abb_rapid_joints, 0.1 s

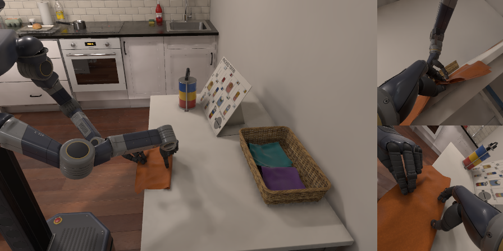R joints 8 71 -81 36 106 -63 -75, 607 2 856, 5 0 -100, 0 100 0, 58, tips 15 10 124, 24 83 125, 6 84 125, -10 41 66, -21 39 60. L joints 69 25 -124 84 71 35 -45, 503 3 853, 77 -36 -53, -48 22 -85, 0, tips 15 -37 125, 24 -50 126, 9 -51 126, -10 -43 56, -22 -42 51. Torso joints 592. Base. Camera 635 -859 1604, 6 83 -55, 100 -7 0
T_ROB_R: MoveAbsJ [8.1,70.7,-80.5,36.3,106.2,-62.8,-74.7], vmax, fine, tool0;
T_ROB_R: g_MoveTo 58.4;
T_ROB_R: Set_thumb [15.0,10.2,124.2];
T_ROB_R: Set_index [23.8,83.3,125.0];
T_ROB_R: Set_middle [6.5,84.0,125.0];
T_ROB_R: Set_ring [-9.9,40.6,65.8];
T_ROB_R: Set_little [-21.1,38.9,59.6];
T_ROB_L: MoveAbsJ [68.6,25.3,-123.9,84.5,70.5,35.0,-45.3], vmax, fine, tool0;
T_ROB_L: g_MoveTo 0.0;
T_ROB_L: Set_thumb [15.3,-36.8,125.4];
T_ROB_L: Set_index [23.9,-49.7,125.5];
T_ROB_L: Set_middle [8.8,-51.2,126.3];
T_ROB_L: Set_ring [-9.9,-43.2,56.2];
T_ROB_L: Set_little [-21.8,-41.7,51.2];
Set_torso [592.1];
Set_base [0.0,0.0,0.0];

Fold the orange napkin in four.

T_ROB_R: MoveAbsJ [8.1,70.6,-80.6,36.4,106.1,-62.6,-74.7], vmax, fine, tool0;
T_ROB_R: g_MoveTo 51.4;
T_ROB_R: Set_thumb [15.0,17.7,123.7];
T_ROB_R: Set_index [23.8,79.8,125.0];
T_ROB_R: Set_middle [6.5,81.0,124.5];
T_ROB_R: Set_ring [-10.0,40.5,65.6];
T_ROB_R: Set_little [-21.3,39.3,59.3];
T_ROB_L: Set_thumb [17.5,-62.5,115.5];
T_ROB_L: Set_index [20.5,-38.6,120.6];
T_ROB_L: Set_middle [5.1,-39.3,119.8];
T_ROB_L: Set_ring [-10.2,-42.7,55.7];
T_ROB_L: Set_little [-21.2,-40.9,51.8];
Set_base [0.2,-0.1,0.0];
